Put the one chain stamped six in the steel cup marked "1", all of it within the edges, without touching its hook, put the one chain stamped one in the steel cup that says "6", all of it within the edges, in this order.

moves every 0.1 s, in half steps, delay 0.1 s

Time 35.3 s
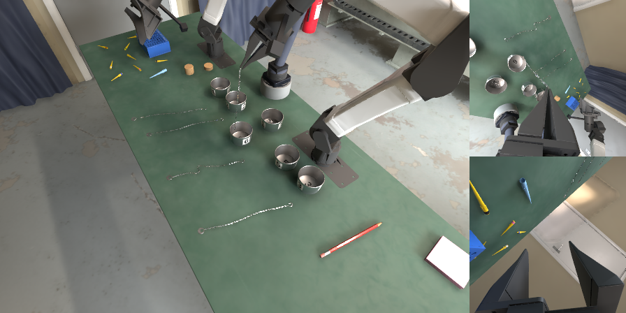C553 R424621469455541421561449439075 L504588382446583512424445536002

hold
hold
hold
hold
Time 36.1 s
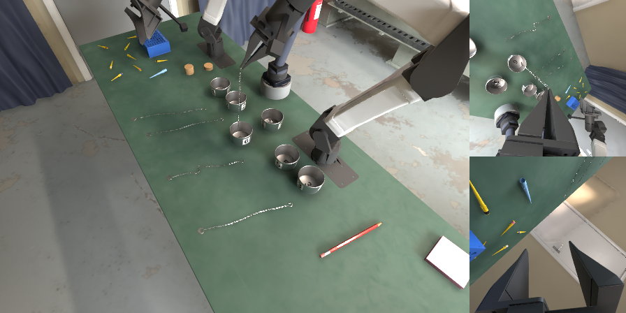C553 R424621469455541421561449439075 L504589382446583512424446536002

hold
hold
hold
hold
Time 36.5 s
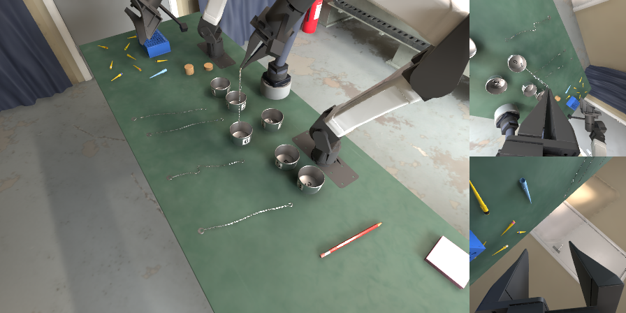C553 R424621469455541421561449439075 L504589382446583512424446536002

hold
hold
hold
hold
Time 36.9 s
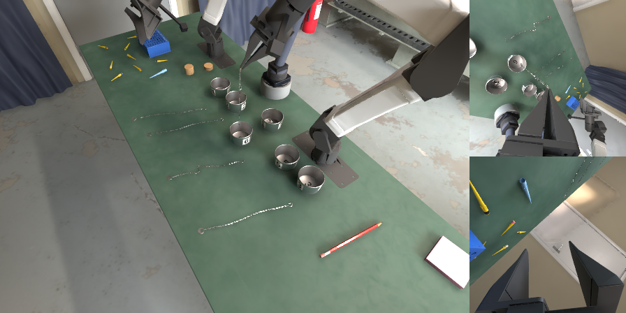C553 R424621469455541421561449439075 L504589382446583512424446536002

hold
hold
hold
hold
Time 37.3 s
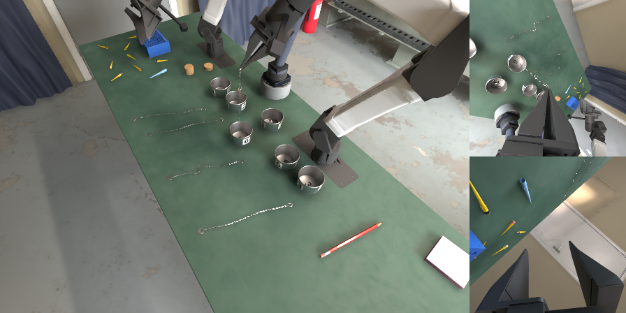C553 R424621469455541421561449439075 L504589382446583512424446536002

hold
hold
hold
hold
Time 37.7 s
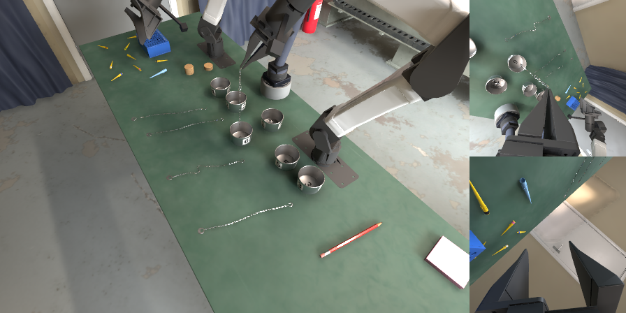C553 R424621469455541421561449439075 L504589382446583512424446536002

hold
hold
L502510501
L502520501500500500500
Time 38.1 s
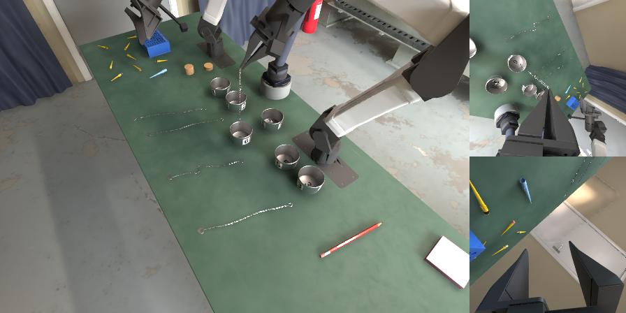C553 R424621469455541421561449439075 L504589382446583512424446537002

L503538502
L503552502
L503564502
L502566501
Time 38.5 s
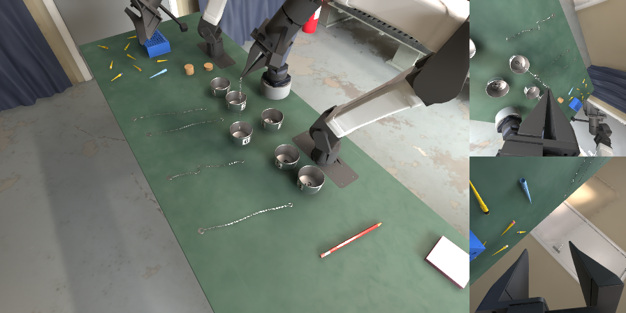C553 R424621469455541421561449439075 L504596382446584512424446537002

L499568502
L498570499
L498572499
L497574500
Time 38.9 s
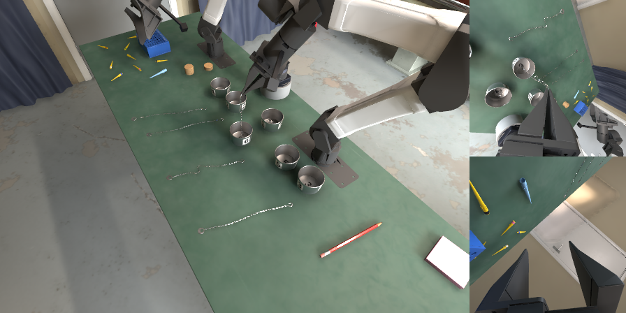C553 R424621469455541421561449439075 L504609382446583512424446536002

L497576500
L500576500501500498500
L500574500
L500572500
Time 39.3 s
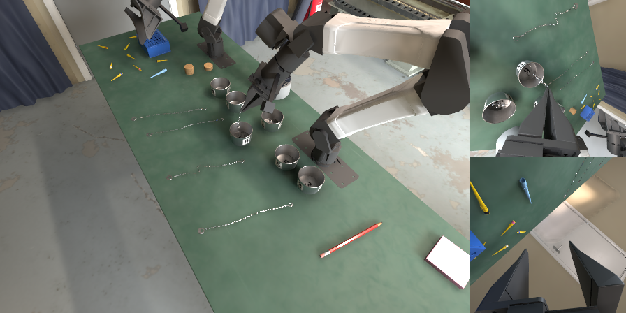C553 R424621469455541421561449439075 L504623382447584512424446536002

L500566500498500499500
L500562500
L500550497
L500538497
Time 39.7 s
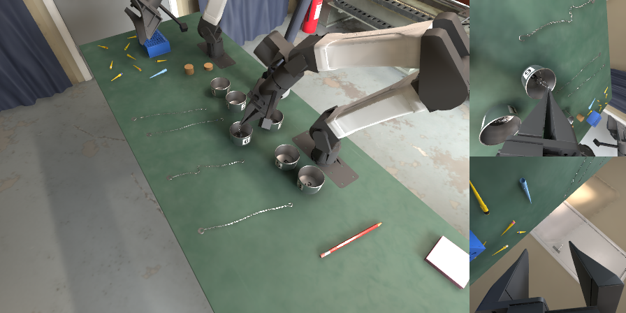C553 R424621469455541421561449439075 L504636383447584512424446536002

L501522498
L500510497
hold
hold
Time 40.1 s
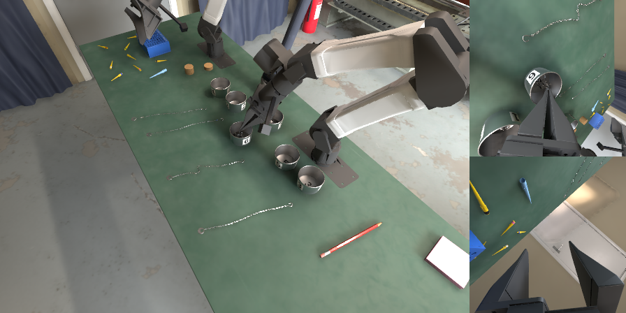C553 R424621469455541421561449439075 L504639383447584512424446536002

hold
hold
hold
hold
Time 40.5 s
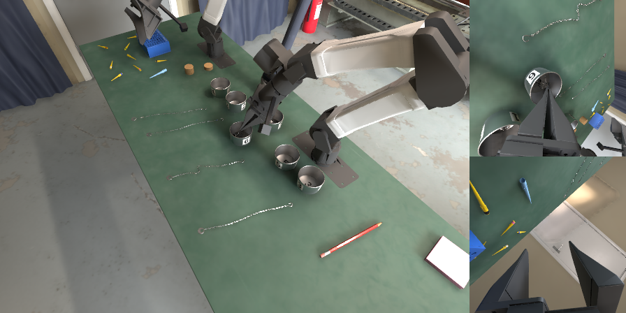C553 R424621469455541421561449439075 L504639383447584512424446536002

hold
hold
hold
hold
